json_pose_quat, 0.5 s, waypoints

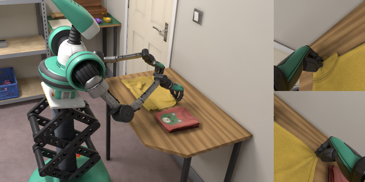R 657 -156 805, 19 0 -98, 98 2 19, 0, tips 14 45 124, 22 50 126, 2 51 126, -12 47 122, -27 49 109. L 703 146 795, 7 1 -100, -100 0 -7, 0, tips 14 -40 124, 22 -51 126, 3 -50 126, -12 -47 122, -27 -49 109. Base. Camera -309 -1483 1799, 39 76 -51, 90 -43 5
{"right": {"position": [0.657, -0.156, 0.805], "rotation": [0.068, 0.698, 0.709, 0.067], "gripper": 0.000, "thumb": [0.014, 0.045, 0.124], "index": [0.022, 0.050, 0.126], "middle": [0.002, 0.051, 0.126], "ring": [-0.012, 0.047, 0.122], "little": [-0.027, 0.049, 0.109]}, "left": {"position": [0.703, 0.146, 0.795], "rotation": [0.029, -0.707, 0.707, -0.022], "gripper": 0.000, "thumb": [0.014, -0.040, 0.124], "index": [0.022, -0.051, 0.126], "middle": [0.003, -0.050, 0.126], "ring": [-0.012, -0.047, 0.122], "little": [-0.027, -0.049, 0.109]}, "base": [0.000, 0.000, 0.000]}

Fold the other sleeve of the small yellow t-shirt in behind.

{"right": {"position": [0.649, -0.155, 0.810], "rotation": [0.079, 0.697, 0.708, 0.081], "thumb": [0.021, 0.084, 0.098], "index": [0.018, 0.025, 0.112], "middle": [0.005, 0.037, 0.119]}, "left": {"position": [0.668, 0.145, 0.840], "rotation": [0.072, -0.701, 0.706, -0.067], "thumb": [0.021, -0.083, 0.098], "index": [0.017, -0.024, 0.111], "middle": [0.005, -0.037, 0.118], "little": [-0.028, -0.049, 0.109]}}
